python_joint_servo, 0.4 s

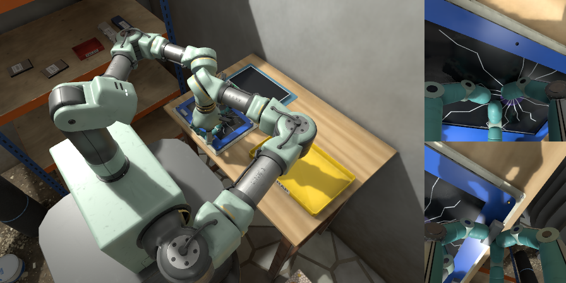R joints 90 -7 -88 103 -125 112 72, 327 127 854, -4 0 -100, -100 -1 4, 10, tips 0 -17 133, 4 8 130, -10 8 130. L joints 83 52 -85 122 -124 101 1, 418 201 829, 3 -14 -99, 79 -60 11, 14, tips 0 17 130, 11 -8 126, -12 -7 128. Torso joints 255. Base. Camera 32 -373 1644, 30 49 -82, 79 -61 -8
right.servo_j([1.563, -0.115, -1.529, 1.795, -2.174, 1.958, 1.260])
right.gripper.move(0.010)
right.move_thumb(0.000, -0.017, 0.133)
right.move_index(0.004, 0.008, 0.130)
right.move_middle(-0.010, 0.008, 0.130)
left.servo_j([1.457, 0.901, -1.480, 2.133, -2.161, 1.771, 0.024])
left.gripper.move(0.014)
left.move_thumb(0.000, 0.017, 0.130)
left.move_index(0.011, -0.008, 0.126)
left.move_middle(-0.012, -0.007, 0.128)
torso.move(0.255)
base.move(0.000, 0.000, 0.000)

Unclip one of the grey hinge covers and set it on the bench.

right.servo_j([1.523, 0.021, -1.460, 1.950, -2.252, 2.066, 1.738])
right.gripper.move(0.000)
right.move_thumb(0.000, 0.000, 0.120)
right.move_index(0.001, -0.008, 0.123)
right.move_middle(-0.002, -0.003, 0.121)
left.servo_j([1.402, 0.910, -1.477, 2.117, -2.151, 1.715, 0.018])
left.gripper.move(0.022)
left.move_thumb(0.000, 0.018, 0.132)
left.move_index(0.016, -0.009, 0.132)
left.move_middle(-0.016, -0.009, 0.132)
